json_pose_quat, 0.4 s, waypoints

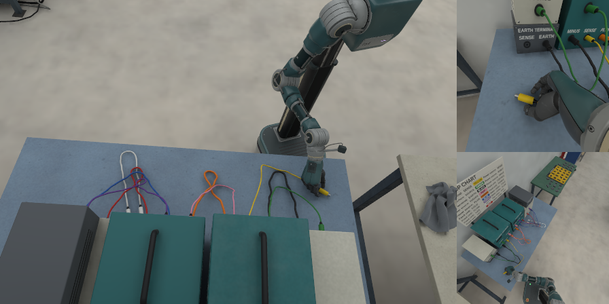R 503 -278 14, 42 35 -83, 64 -77 0, 18, tips 16 24 124, 15 71 125, 6 43 74, -10 40 66, -22 39 59. Base. Camera 788 -855 1108, -44 22 -87, 31 95 8
{"arm": {"position": [0.503, -0.278, 0.014], "rotation": [0.098, -0.899, -0.328, -0.272], "gripper": 0.018, "thumb": [0.016, 0.024, 0.124], "index": [0.015, 0.071, 0.125], "middle": [0.006, 0.043, 0.074], "ring": [-0.010, 0.040, 0.066], "little": [-0.022, 0.039, 0.059]}, "base": [0.000, 0.000, 0.000]}

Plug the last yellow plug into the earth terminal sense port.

{"arm": {"position": [0.502, -0.278, 0.013], "rotation": [0.097, -0.900, -0.328, -0.271], "gripper": 0.011, "thumb": [0.015, 0.030, 0.124], "index": [0.015, 0.066, 0.125], "middle": [0.006, 0.044, 0.073], "little": [-0.022, 0.039, 0.060]}, "base": [0.000, 0.000, 0.001]}
